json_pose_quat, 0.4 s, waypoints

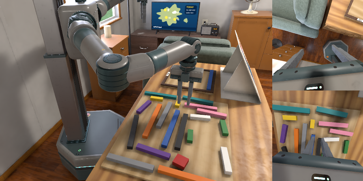R 531 -466 84, 1 0 -100, 90 -44 1, 30. L 433 359 294, 0 0 -100, 0 -100 0, 128. Base. Camera 276 -1203 595, 5 86 -51, 100 -7 -3
{"right": {"position": [0.531, -0.466, 0.084], "rotation": [0.003, 0.850, 0.527, 0.002], "gripper": 0.030}, "left": {"position": [0.433, 0.359, 0.294], "rotation": [0.000, -1.000, 0.000, 0.001], "gripper": 0.128}, "base": [0.000, 0.000, 0.000]}

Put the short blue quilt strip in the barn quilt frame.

{"right": {"position": [0.462, -0.551, 0.077], "rotation": [0.002, 0.850, 0.526, -0.001]}, "left": {"rotation": [0.001, -1.000, 0.000, 0.000]}}
